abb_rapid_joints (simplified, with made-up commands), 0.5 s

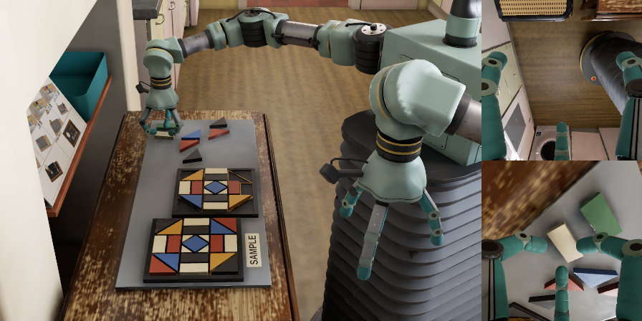R joints 76 76 -90 63 -114 91 -31, 417 -654 781, 0 0 -100, -99 15 0, 41, tips 0 -29 133, 25 14 133, -25 15 133. L joints 113 49 -90 101 -120 131 -84, 466 274 1053, 0 0 -100, 0 -100 0, 142, tips 0 82 147, 71 -41 147, -71 -41 147. Torso joints 288. Base. Camera 1002 745 1600, -44 -73 -52, -86 51 1
T_ROB_R: MoveAbsJ [76.0,75.7,-90.1,63.5,-114.0,90.6,-30.5], v10, fine, tool0;
T_ROB_R: g_MoveTo 41.4;
T_ROB_R: Set_thumb [0.0,-28.9,133.0];
T_ROB_R: Set_index [24.6,14.2,132.7];
T_ROB_R: Set_middle [-24.9,14.5,132.7];
T_ROB_L: MoveAbsJ [112.8,49.4,-89.9,100.8,-119.5,131.0,-83.9], v10, fine, tool0;
T_ROB_L: g_MoveTo 142.1;
T_ROB_L: Set_thumb [0.0,82.0,146.6];
T_ROB_L: Set_index [71.1,-41.0,146.5];
T_ROB_L: Set_middle [-71.1,-41.0,146.5];
Set_torso [288.3];
Set_base [0.0,0.0,0.0];

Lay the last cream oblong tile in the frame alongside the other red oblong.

T_ROB_R: MoveAbsJ [74.2,75.2,-89.9,62.6,-112.7,88.5,-30.6], v30, fine, tool0;
T_ROB_R: g_MoveTo 41.5;
T_ROB_R: Set_thumb [0.0,-28.2,133.0];
T_ROB_R: Set_index [24.2,13.9,132.7];
T_ROB_R: Set_middle [-24.9,14.7,132.6];
